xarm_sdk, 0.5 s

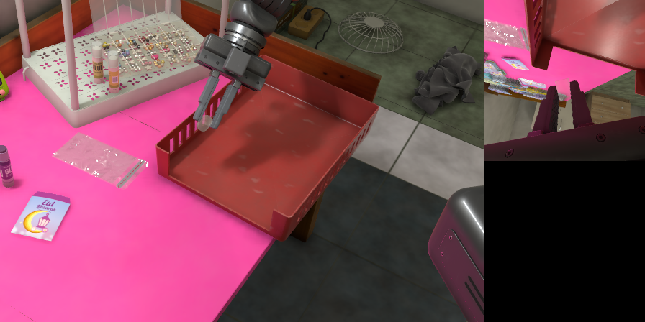R 587 301 114, -52 50 -69, -35 -87 -35, 18. Camera -167 520 766, 68 -26 -68, -26 -96 11
arm.set_servo_cartesian([586.8, 300.7, 113.9, -153.0, 38.8, -4.6])
arm.set_gripper_position(141)

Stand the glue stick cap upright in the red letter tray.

arm.set_servo_cartesian([555.4, 270.9, 92.2, -160.6, 55.6, -24.8])
arm.set_gripper_position(97)
